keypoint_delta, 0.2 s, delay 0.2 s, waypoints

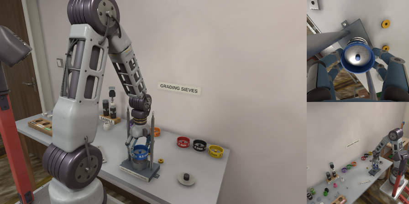R -49 492 718, 0 100 0, 84 0 54, 68, tips 19 -42 147, 18 42 147, -18 40 147, -18 -41 147. Base. Camera 599, 1 32 95, 100 -3 0

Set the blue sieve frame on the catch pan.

R500516500513500508487500492t500510499i500487499m501488499r501513499 B500500500
